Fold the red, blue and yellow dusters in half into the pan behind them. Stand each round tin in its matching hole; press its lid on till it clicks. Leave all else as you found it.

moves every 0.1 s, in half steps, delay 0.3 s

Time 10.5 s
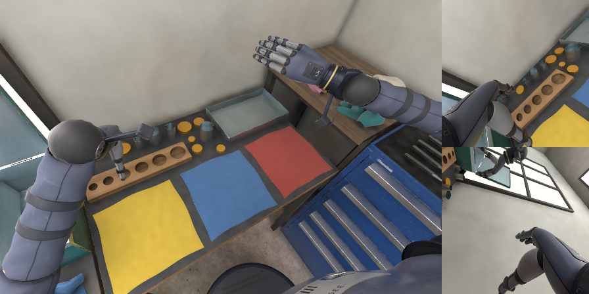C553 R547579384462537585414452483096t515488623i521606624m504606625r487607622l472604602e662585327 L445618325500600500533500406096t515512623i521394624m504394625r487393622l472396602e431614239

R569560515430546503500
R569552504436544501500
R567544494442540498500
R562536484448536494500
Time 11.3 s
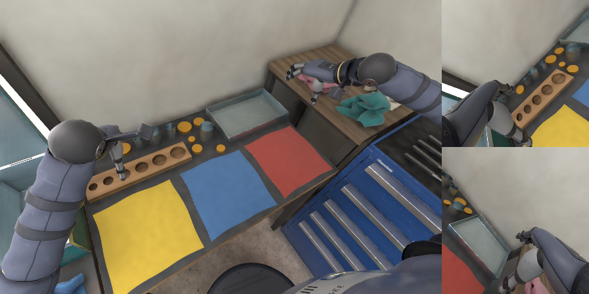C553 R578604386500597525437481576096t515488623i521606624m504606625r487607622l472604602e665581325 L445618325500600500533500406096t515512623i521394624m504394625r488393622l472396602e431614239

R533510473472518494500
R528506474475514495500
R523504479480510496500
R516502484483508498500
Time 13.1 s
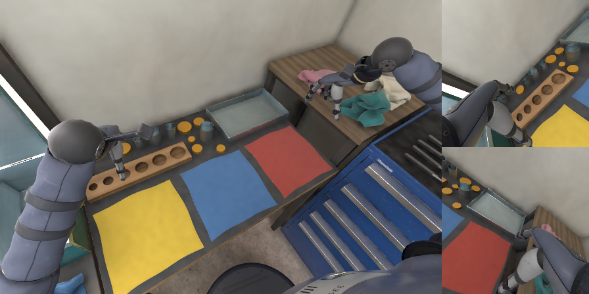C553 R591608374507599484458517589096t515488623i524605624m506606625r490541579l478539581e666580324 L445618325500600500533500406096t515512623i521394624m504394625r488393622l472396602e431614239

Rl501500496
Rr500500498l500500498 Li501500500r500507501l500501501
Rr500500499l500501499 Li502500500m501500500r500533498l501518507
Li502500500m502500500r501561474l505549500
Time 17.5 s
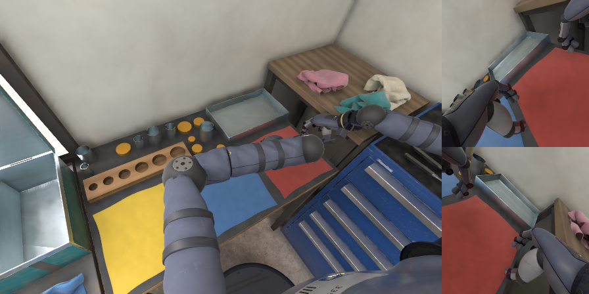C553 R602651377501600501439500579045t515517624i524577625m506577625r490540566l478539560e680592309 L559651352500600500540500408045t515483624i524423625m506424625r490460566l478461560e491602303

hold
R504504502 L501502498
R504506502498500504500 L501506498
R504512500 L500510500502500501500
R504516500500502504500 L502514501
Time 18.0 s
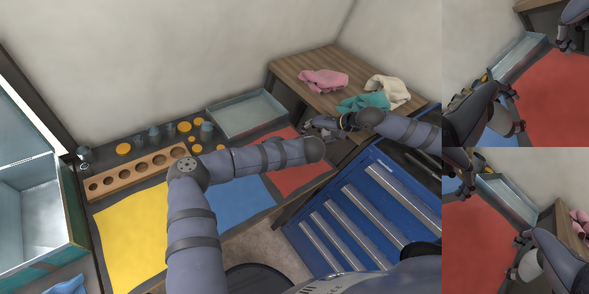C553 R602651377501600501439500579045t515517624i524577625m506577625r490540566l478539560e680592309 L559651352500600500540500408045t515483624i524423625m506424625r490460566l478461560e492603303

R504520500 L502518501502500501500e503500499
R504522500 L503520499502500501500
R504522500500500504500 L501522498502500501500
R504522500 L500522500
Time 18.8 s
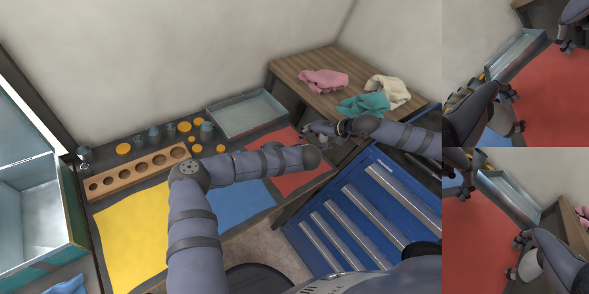C553 R602658377499600502439498579045t515517624i524577625m506577625r490540566l478539560e680594309 L559659352499600502540502408045t515483624i524423625m506424625r490460566l478461560e493605303

R502504501499500502500 L500502500502500501500
L500502500
hold
hold
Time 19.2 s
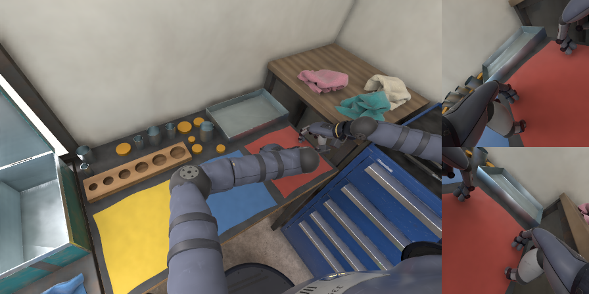C553 R603661377500600502440498580045t515517624i524577625m506577625r490540566l478539560e679594309 L559661352499600502540502408045t515483624i524423625m506424625r490460566l478461560e493610301

R500502500 L500500500
R500504500 L500502500
R500506500 L500504500
L500504500
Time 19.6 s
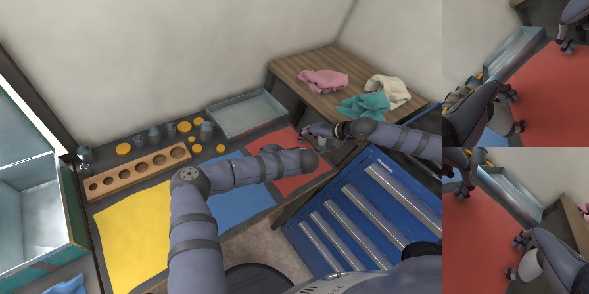C553 R603661377500600502440498580045t515517624i524577625m506577625r490540566l478539560e679594309 L559661352499600502540503408045t515483624i524423625m506424625r490460566l478461560e493610301

hold
hold
R500504500 L500502500
L502504501
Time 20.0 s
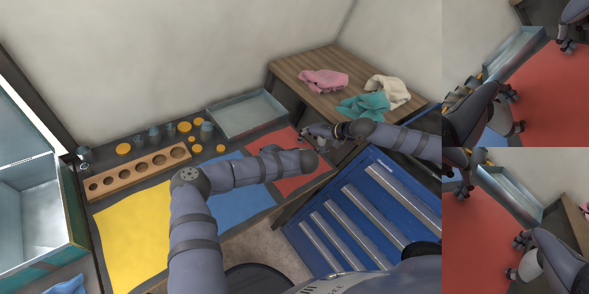C553 R602661377500600502440498580045t515517624i524577625m506577625r490540566l478539560e679594309 L559661352499600502540503408045t515483624i524423625m506424625r490460566l478461560e493610301

R500504500
R502504501 L500502500
L500502500
hold
hold
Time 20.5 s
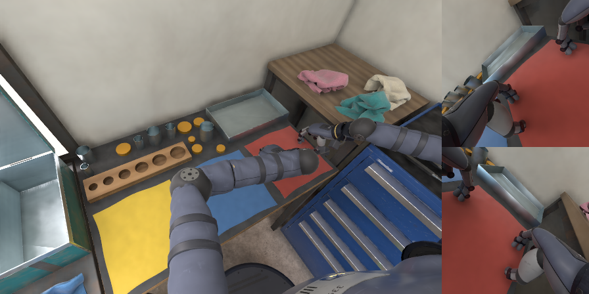C553 R602662377500600502440498580045t515517624i524577625m506577625r490540566l478539560e679594309 L559662352499600502540503408045t515483624i524423625m506424625r490460566l478461560e493611301

R500504500t500505500i500495500m500495500 L500504500498500499500t500495500i500505500m500505500
hold
R500504500496500503500i500495500m500495500 L499504502m500505500
Rt500505500i500496500m500495500 Lt500495500i500504500m500505500
R501504503499498502500t500505500i500496500m500495500 Li500504500m501505500
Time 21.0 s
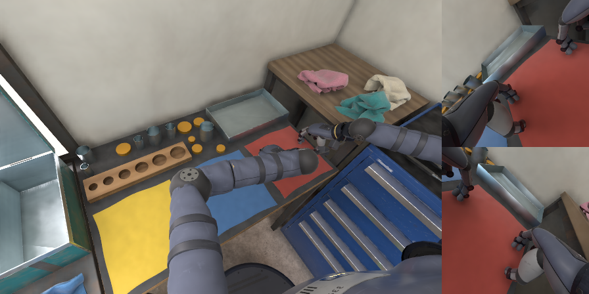C553 R602662377500600502440498580040t515518624i524573625m506573625r490540566l478539560e679595310 L559662352500600502540502408040t515482624i524427625m506426625r490460566l478461560e493611301

Ri500496500m500495500 Li500504500m501505500
Rt500506500i500496500m500495500 Lt500494500i500504500m500505500
Rt500502500i500496500m500495500 Lt500493500i500504500m500506500
Ri500496500m500495500 Lt500498500i500504500m500506500
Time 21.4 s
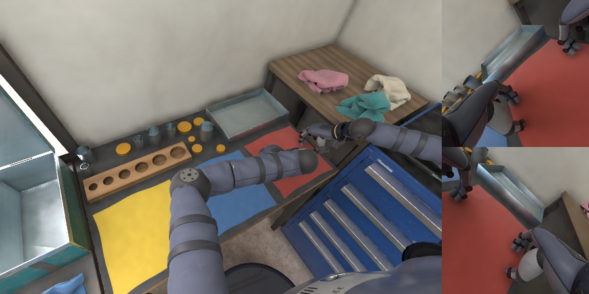C553 R603662377500600501440499580034t515519625i524568625m506567625r490540566l478539560e679595310 L559662351500600502540501408035t515481625i524432625m507432626r490460566l478461560e493611301

Ri500495500m500495500 Li500505500m500506499
Ri500495500m500495500 Li500505500m500506499
Ri500495500m500495500 Li500505500m500506499
Ri500495500m500495500 Li500505500m500505500
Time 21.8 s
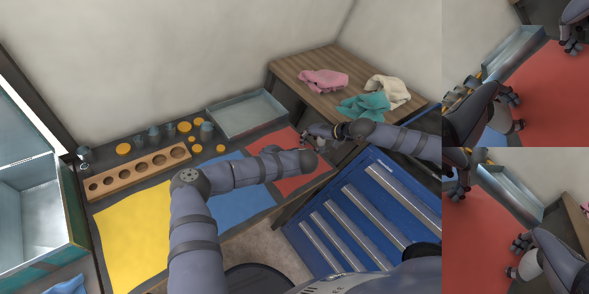C553 R603662377500600502440499580029t515518625i524563625m506561625r490540566l478539560e679595310 L559662352500600502540501408029t515481625i524436625m507438626r490460566l478461560e493611301

Ri500495500m500495500 Li500505500m500504500
Ri500495500m500495500 Li500505500m500504500
Ri500495500m500495500 Li500505500m500505500
Ri500495500m500494500 Li500505500m500505500
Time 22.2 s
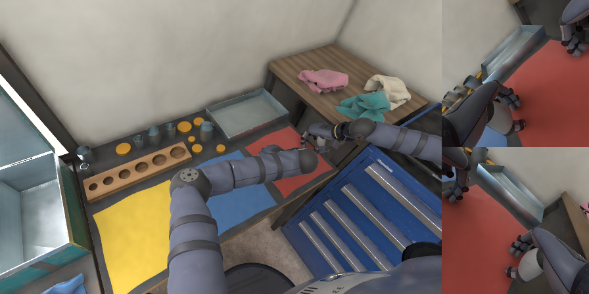C553 R603662377500600502440499580022t515518625i524557625m506555626r490540566l478539560e679595310 L559662352500600501540501408023t515481625i524443625m507444625r490460566l478461560e493611301

Ri500494500m500494500 Li500505499m500505500
Ri500494499 Li500506499m500505500
Rt500509499i499498499m500499499 Lt500492499i499501500m500501500
Rt501514498i499498499m500497497r500500498l501500498 Lt501487498i499502499m499502498r500500499l501500499
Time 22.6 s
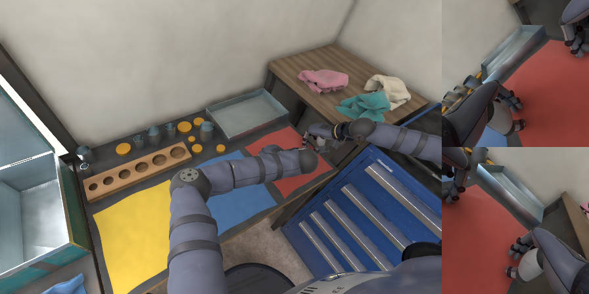C553 R603662377500600502440499580016t515518625i524551626m506549626r490540566l478539560e679595310 L559662352500600501540501408017t515481625i524449625m507450625r490460566l478461560e493611301

Rt501518497i498496498m500494497r500500497l501500497 Lt501482497i498504498m499504497r500500497l501500497
hold
Rt500510498i500499500r500500497l501500497 Lt501490498r500500497l501500497
Rt500500501i502504502m500504502r500500502l500500502 Li500502500m500504499r500500497l501500498
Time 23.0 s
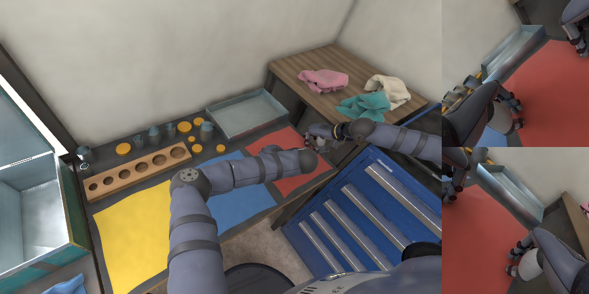C553 R603662377500600502440499580001t515528624i522543623m506545624r490540565l479539558e679595310 L559662352500600502540501408004t515472624i523453624m506453624r490460565l479461559e493611301

Rt500503501m500504502r500500503 Ll501500498
Rt500503501 Lt500493499m499505499r500500497l500500498
Rt500505501 Li500502499l500500498
R500500500500500500500t500506500 L500500500t500492498i499502499m499505498r500500497l500500498
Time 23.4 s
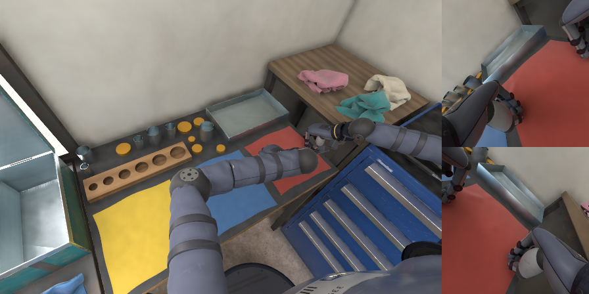C553 R602662377500600502440499580000t515533624i523545624m506545625r490540565l479539559e679595310 L559662352500600502540502408000t516468623i523456624m507453625r490460561l479461555e493611301

Rt500507499 Lt500492498r500499497l500499498
R499502502t500508499
Rt500505499 L500502500l500499499
Rt500508497i499498499m500497498r500500499l500500499 Lr500499499l500499499
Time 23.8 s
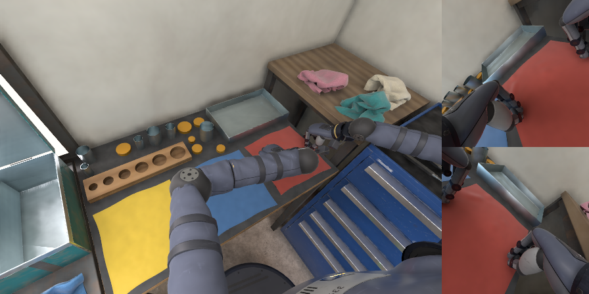C553 R603662377501600502440499580000t515535625i523546624m506546625r490540566l479539559e679595310 L559662352500600502540502408000t516467624i522456623m506453625r490460558l479460552e493611301

Rt501512496i499496498m499495497r500500498l500500498
R499500502t500507497i500501500m500501499 L499498502t499496499i501497501m500500499r500499500
R498494504t500491500i503519504m501519502l501500500 L498494504t499509501i505480505m501482502r499500503l500501501
R497486505497500501500t500474500i502536503m502535502r500500501l500500501 L497488505498500499500t499523501i503463504m501467502r500501504l501502505
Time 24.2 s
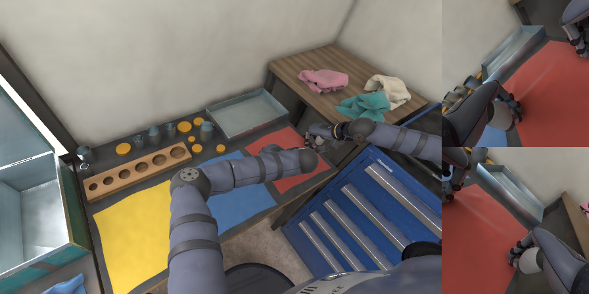C553 R603662377501600502440499580000t515537625i523545624m506546625r490540565l479539559e679595310 L559662352500600502540502408000t516467624i522456623m506453625r490459557l478459551e493611301

R496482503t500470501i501536502m500535501r500500502l500500502 L497484505t499526500i502461501m500465500r500501508l500501505
R498482504497498501500t500478500i500525498m499522499 L497484505498500499500t499519500i499479499m499478499l500501503
R498486504497498501500i498513497m499511498 L497486505498500499500i498488497m499489498l500500502
R498490504 L498492504t500503500r500500502l500500502
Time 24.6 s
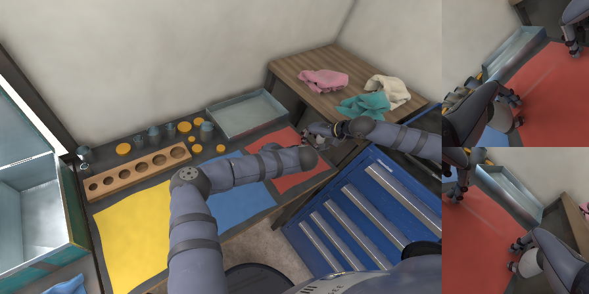C553 R602660378500600501440499580043t515517625i525574628m508576627r490540565l479539559e679594310 L559660353500600501540501408045t515485625i526424628m507425627r490460561l479461555e493610302

Li499497499
R502494501i500501500 Ll500500502
hold
hold
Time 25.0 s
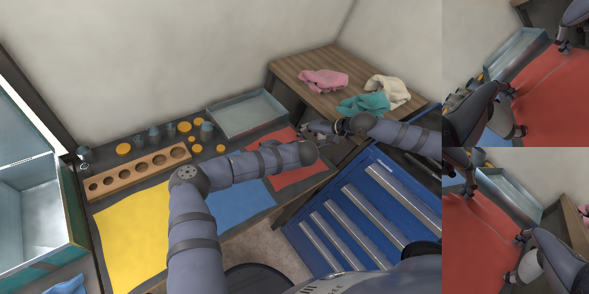C553 R601658378500600500440500580064t515507625i523587625m507587625r490540566l479539560e678594311 L558658354500600500540500408065t515493624i524413625m506414625r490460566l478461558e492609302

Ll501500501
hold
hold
hold
hold
L500498500
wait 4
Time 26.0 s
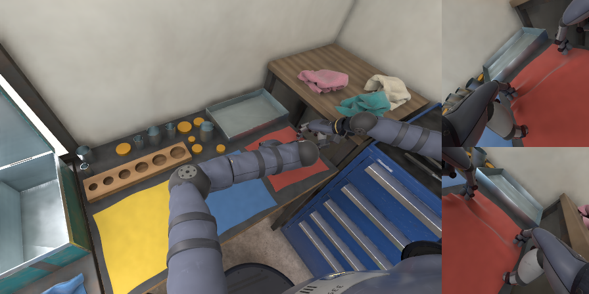C553 R602658378500600500439500580065t515507625i524587625m507587625r490540566l479539560e678594311 L559658354500600500540500408065t515493624i524413625m506414625r490460566l479461560e492609302

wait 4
R502498501 L498502499
L497504501
R500502500497500501500 L494508503498500499500
R498508499 L491510504
R498512499 L494512503
R498516499 L496516503
R498516499 L499516502
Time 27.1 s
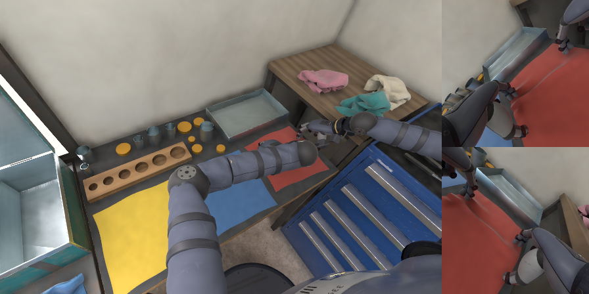C553 R601658378501600499440501580065t515507625i524587625m507587625r490540566l479539560e678594311 L558659354501600499540499408065t515493624i524413625m506414625r490460566l479461560e491609301

R498514499 L500514500
R500510500 L501508498
R500506500 L501508498
R500506500m500500501
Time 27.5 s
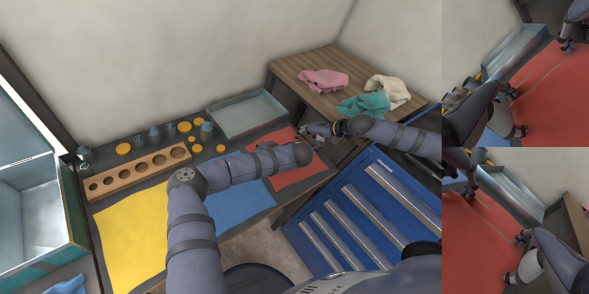C553 R601662378500600499439501580065t515507625i524587625m507587625r490540566l479539560e678595311 L557662355501600499540499408065t515493624i524413625m506414625r490460566l479461560e491611301

Lm501499501
Li500501500
hold
Rt500503499i500496500m500496500 Lt500495500i500505500m500504501
Rt500510500i500488500m500488500 Lt500488500i500512500m500512501
Rt500511500i500488500 Lt500488500i500512500
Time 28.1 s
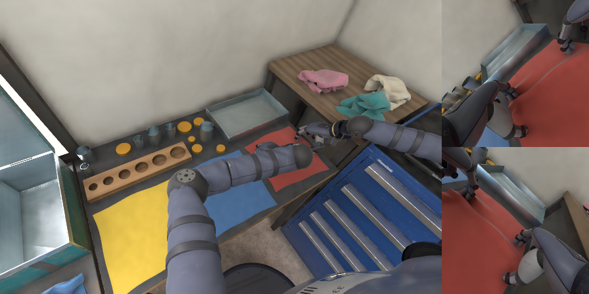C553 R601662378500600500439500580065t515507625i524587625m506586625r490540566l479539560e678595311 L557662355500600500540500408065t515493624i524413625m506413625r490460566l479461560e491611301

Rt500512500i500489500m500499500 Lt500489500i500510500m500499500
Ri500495500m500504500 Lt500489498i499505499m500508498r500500499l500500499
Rt501505499m500495499 Lt501477495i499511498m500516497r500500497l500500497
Rt502518496i499491498m499486498r500500497l500500498 Lt503467489i498516496m499523495
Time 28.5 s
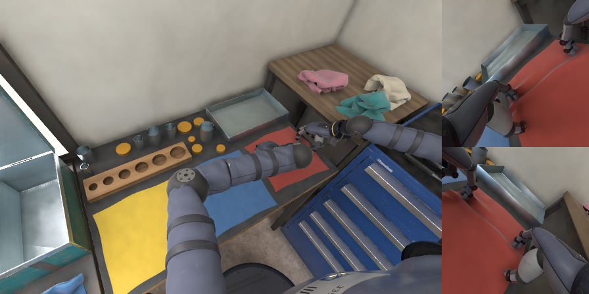C553 R601662378500600500439500579047t515515625i524574625m507581625r490540566l479539560e677595312 L557662355500600501540501408046t515482624i524425625m506416626r490460566l479461560e491611301

Rt503531491i498484496m499479495l501500497 Lt503473490i498517496m499518496r500500497l501500497
Rt503531490i498482495m499481495 Lt499516504i501497501m500497502r500500502l500500502
Rt498489503i501504501m500502502l501500500 Lt497528509i501490503m501491505l500500502
Ri502512503r500500502l500500502 Lt498529508i502489503m501491504
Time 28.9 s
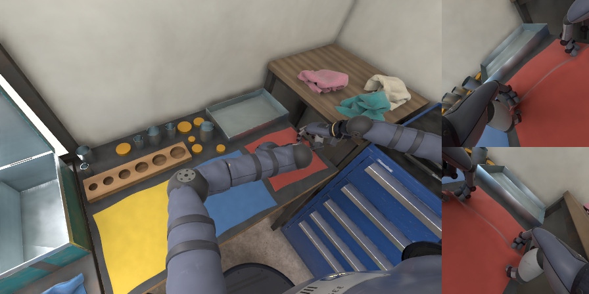C553 R601662378500600499439500579021t517533621i523568624m506570623r490540564l479539558e677595311 L557663355501600500540500408001t517453616i523436623m506437621r490460563l479461557e491611301

Rt498474507i502515503m501509504 Lt499511502i502489502l500500501
Rt499489502i501513502m501505502 Lt500507500m500495501
R499502502t500493501i501510501m501504501r500500501l500500501 L499502502500500500500t500505500i501493501l500500501
Ri501507501
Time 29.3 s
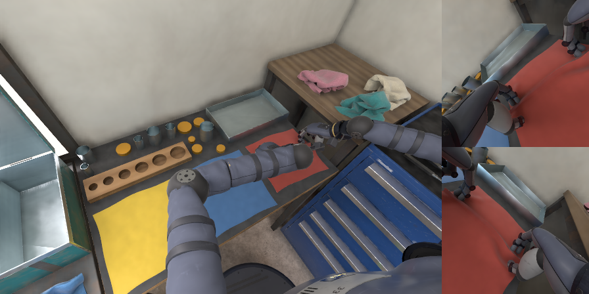C553 R601662378500600499439501580028t515526624i524569625m506570624r491540565l479539559e678595311 L557662354501600500540500408033t515477625i524429625m506430625r490460566l479461559e491611301

Rt500495500m500503501 Lt500502500m500497501
Lt500498500
R499504502t499497500i500502501 Lt500497500i500498500
Ri500501501 Li500499500
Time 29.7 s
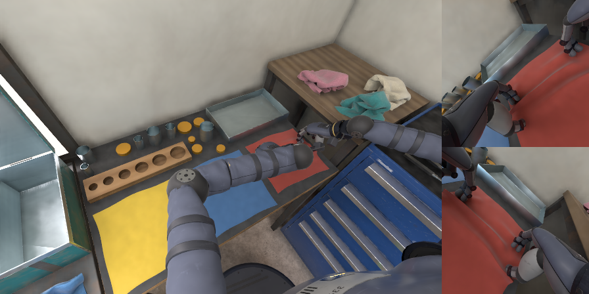C553 R601662378500600499439501580038t515521624i524575626m507572625r491540566l479539560e678595311 L557662354501600500540500408040t515481624i524425626m506427625r490460566l479461560e491611301

Rt499499501i500500501
Rt499500501 Li500501500
R499506502499500497500 Li499501500m500499501
R497508501497500496500t499501500i500500499 Li499502500
Rt500502499i500499499 Lt500499500i499502500
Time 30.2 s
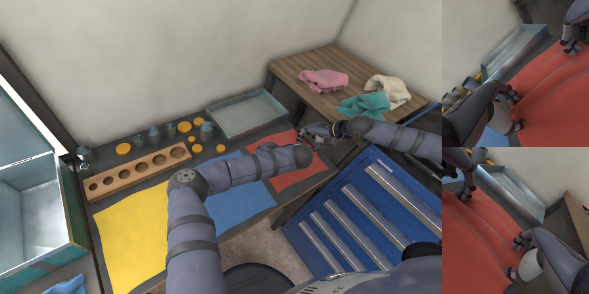C553 R601662378500600499439500580039t515519625i524574627m507573626r491540566l479539560e678595311 L557662354501600500540500408038t515479625i524425626m506427625r490460566l479461560e491611301

Rm499501500 Li500502500
Li500502500
R501506498t500501500i500499500
Rm500501501 Li500503500
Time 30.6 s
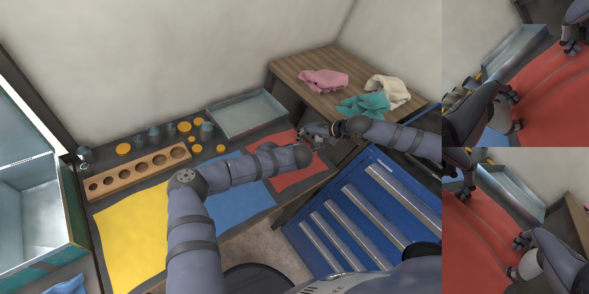C553 R601662378501600499440501580037t515521624i524573625m506572625r491540566l479539560e677595312 L557662355501600500540500408036t515479625i524426626m506428625r490460566l479461560e491611301

Rt500499500i499500500m500503501 Li500503499
Rt500490500i500509500m500512501
Rt500485500i500516499m500520500
Ri500518499m500522500 Li500499500
Rt500487500i500515499m501519499
Rt500487500i500503500m501514500
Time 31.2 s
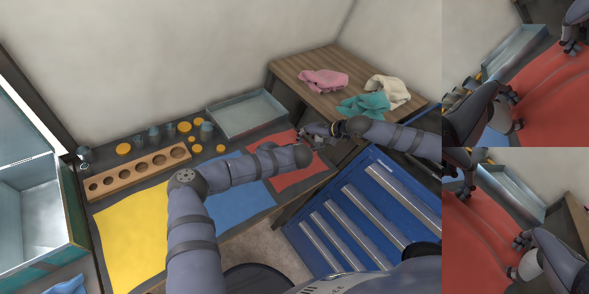C553 R601662378501600499439502580046t515517624i523579625m506578625r491540566l479539560e677595312 L557662354501600500540500408034t515478625i524430625m506428626r490460566l479461560e491611301

Rt500487500i500496501
Rt500487499i500494501m500506500
Rt500487499m500504501 Lm500498500
Rt501487499m500501501
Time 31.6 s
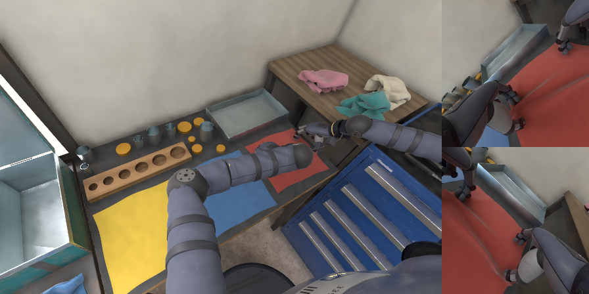C553 R601662378501600499439502580065t515511625i524589625m507593624r491540566l479539560e677595312 L557662355501600500540500408035t515478625i524428625m506428625r490460566l479461560e491611301

Rt500501500m500499501
Rt501508500i500497500m500496500r499500498l500500498
Rt501515499i500494500m500493500r500500497
Rt501514499i500494500m500492500l501500497
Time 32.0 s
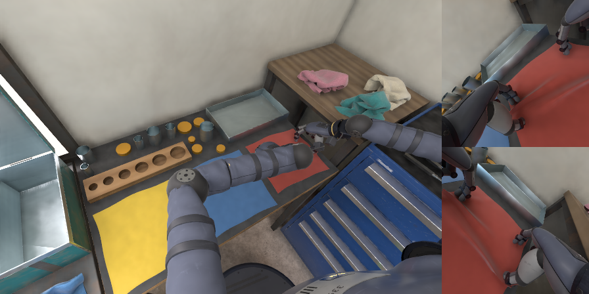C553 R601662378501600499439501580066t515508624i523587626m506593625r491540566l479539560e677595312 L557662354501600500540500408035t515478625i524428625m506428625r490460566l479461560e491611301

Rt500507499i500495500m500492500r500500497
Ri500495500m500493500r500500497l501501497
Rt499499500m500494500 Lt500500499
Rt499498501r500501497l500500498 Lm500499501
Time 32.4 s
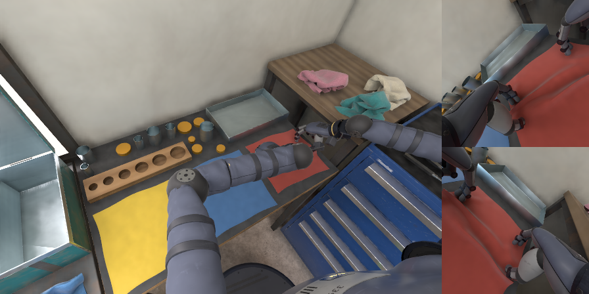C553 R601662378501600499439501580048t516523623i524583626m507588625r490540562l479539556e677595312 L557662354501600500540500408035t515478625i524428625m506428625r490460566l479461560e491611301

Rr500501499l500501499
Rt500498501
Rr499501502l500500501 Lt500500501
Rt500499500l500499502
Rt500498500r500500503l500499502 Lt500498501i500504500m500503501
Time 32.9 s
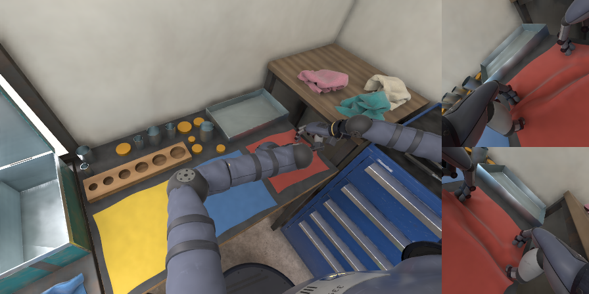C553 R601662378501600499439501580048t515520624i524583626m507585625r491541560l479541554e677595312 L557662355501600500540500408035t515478624i524428625m506428625r490460566l479461560e491611301

R502502496l500499502 L501502498t500495500m500505500
R502498496i500497500m500499501r500499502 L502504496499500502500t500494500i500505500m500505500
R501490498500500500500l500500502 L502504496t500494500i500505500m500506500
R500482500502500501500r500500501 Lt500495500i500505500m500501500
R500478500504500502500t500492500i500502500m500499500r500500502l500500502 L502504496t500495500i500505500m500501499
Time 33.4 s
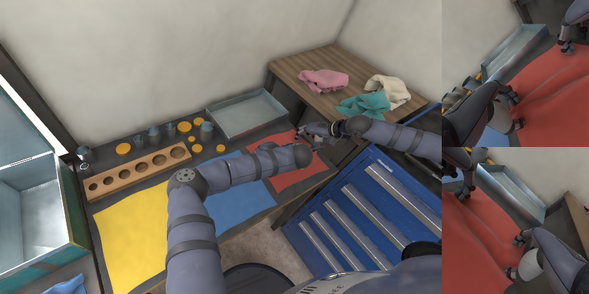C553 R601662378501600499439502580049t515519624i524581626m507584625r490541563l478539557e677595312 L557662355500600500540500408029t515474625i524432625m507429626r490460566l479461560e491611301

R498480499t500488500i500507500m500503500r500500502 Lt500495500i500505500
R499486497t500490500r500500502l501500501 Lt500495500i500505500
R503492495 Lt500494500i500505500
R506498489 Lt500494499i500506500
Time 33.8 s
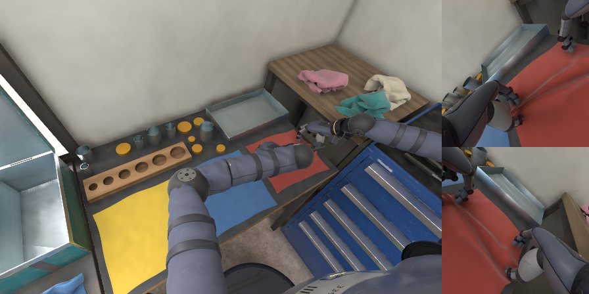C553 R601659378500600500439500580052t515515624i524581626m507584626r490540565l478539559e678594311 L557662354500600500540500408022t515470625i524437625m507429626r490460566l479461560e492611301

R507502488 Lt500493499i500506500
R505508491 Lt500497499i500507499
R502512496 Li499507499
R501518498 Lt500500499
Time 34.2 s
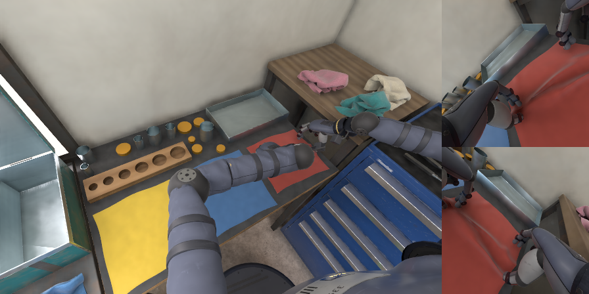C553 R602657376500600500439500580064t515507624i524587626m507587626r490540566l479539559e680594309 L557662354500600500540500408015t515467625i524443626m507431625r490460566l479461560e492611301

R500520500 Lt501487496i498508497m500506499r500500499l500500499
R500516500 Lt503474490i496513494m499512496r500500497l500500497
R500510500 Lt504467484i495517491m499515494l501500497
Lt505472485i496517492m499512495r500500497
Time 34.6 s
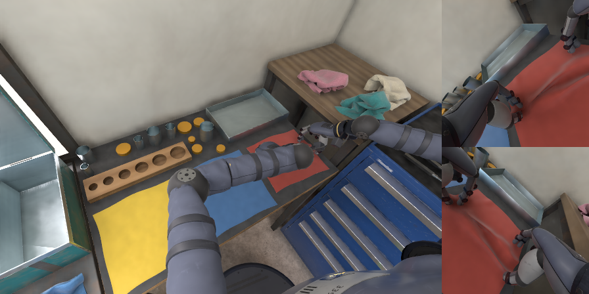C553 R602660375500600500439500580064t515507624i524587626m507587626r490540566l479539559e680594309 L557662355500600500540500408011t515464624i524446626m507431625r490460566l479461560e492611301

Lt505480489i496513494r500500497l501499498
Ll501500498
Li498512494r500500497l500500498
Lt506483490m500510495r500500497l500500498
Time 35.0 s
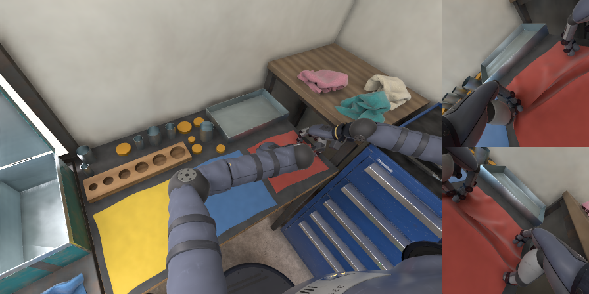C553 R602662375500600500439500580064t515507624i524587626m507587626r490540566l479539559e679595309 L557662354500600500540500408000t513447618i522454623m505439622r491460562l479461556e492611301

Lm500510496l500500498
Li496510495r499499498l500499498
Rt500503500i500498500m500497500 Lr499499498l500499498
Rt500506500i500496500m500495500 Lm500510495
R500502500i500496500m500495500 Lt505484491i496507497m500511495r500499499l500499499
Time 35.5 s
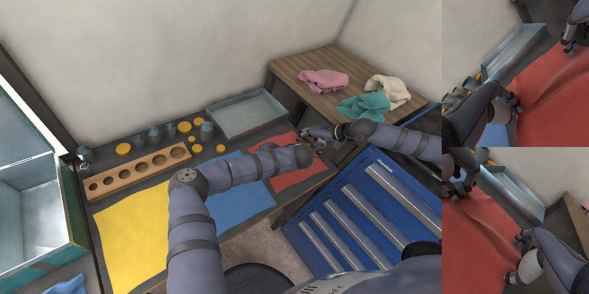C553 R602662375500600500439500580064t515507624i524587626m507587626r490540566l479539559e679595309 L557662354500600500540500408000t514445618i523457622m505439623r490459558l479460552e492611301

Ri500496500m500496500
Rt501508500i500496500m500495499r500500499 Lr500498499
Rt501520497i499490499m499489497r500500497l500500498 Li495508496
Rt502525495i499488499m499486497 Lt505483491i495509496m500512495
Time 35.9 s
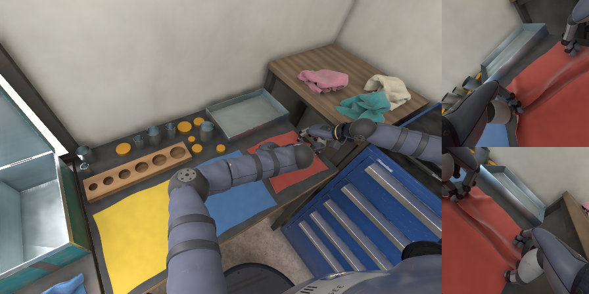C553 R602662375500600500439500580055t515513624i524583626m507583626r490540566l479539559e679595309 L557662354500600500540500408000t514444618i524457623m506439623r490459557l478459551e492611301

Rt501516497m500491499r500500497l501500497 Lt505483490
Rt500504500m500495501r500500497 Li494510495
Rt499496502i500498500m500498501l501501498 Li494513493m499513494
Ri501498500r500500498l500500498
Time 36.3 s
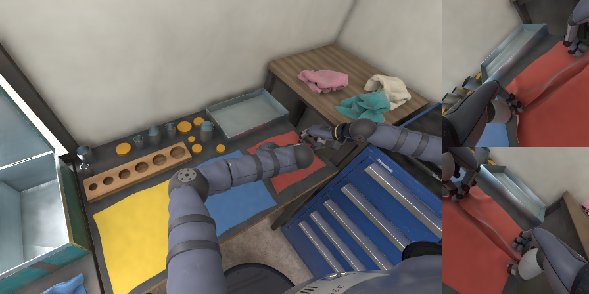C553 R602662375500600500439500580020t517535621i523571625m506570623r490540563l479539557e679595309 L557662354500600500540500408000t514444618i524455624m506439624r490457556l478458551e492611301

Rt499496501i501500500r500500499l500500499 Lt505483490i494512494
Rt499492502i501503501m500503501r500500502l500500502
Rt499489501i500505500m500506501r500500504l500499504
Rt500490501i500505500m500506501
Rt500491500i500503500l500500502 Lt506482489
Rr500500502l500500502
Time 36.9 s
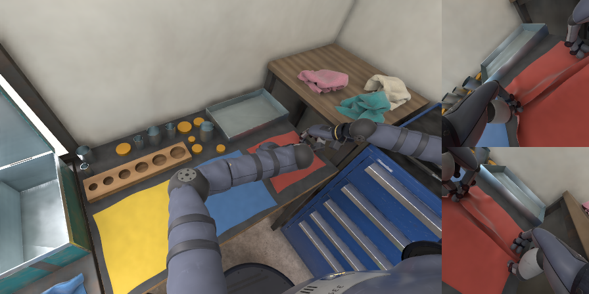C553 R602662375500600500439500580030t515526624i524571625m506570625r490540563l479539557e679595309 L557662354500600500540500408000t513444618i523456624m505440624r490457556l478458551e492611301

Rt500495500l500500501
Rm501502500
Rt500501500
Rt500501500
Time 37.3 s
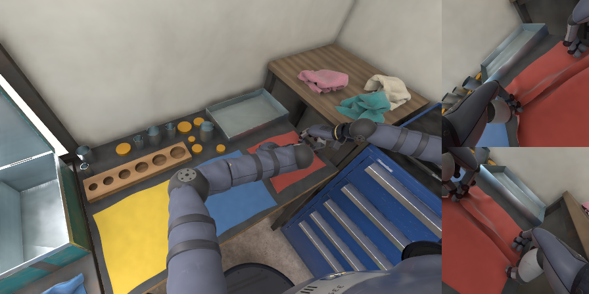C553 R602662375500600500439500580040t515518624i524574625m506573625r490540565l479539559e679595309 L557662354500600500540500408000t513444618i523456624m505440624r490457556l478458551e492611301

Rt500505500i500498500m500498500r500500499
Rt501509499i500496499m499495499r500500497l501500497
Rt501510499
Rt500506500i500497500r500500497
Rt500501500m500498500r500500497l501500497
